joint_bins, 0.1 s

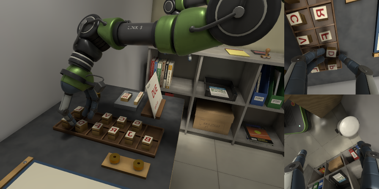R joints 0 42 34 0 -116 0, 613 -221 125, 0 0 -100, 100 0 0, 126, tips 0 -75 146, 12 74 147, -12 74 147. L joints 14 9 74 -40 -84 -86, 482 395 52, 0 0 -100, -23 97 0, 35, tips 0 27 145, 12 -25 147, -12 -25 147. Torso joints 742. Base. Camera 39 607 363, 63 -64 -44, -69 -72 8

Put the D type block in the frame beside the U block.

128 128 128 128 128 128 255 128 128 128 128 128 128 128 128 128 128 128 126 128 129 129 72 128 128 128 128 128 128 128 128 128 128 128 128 128
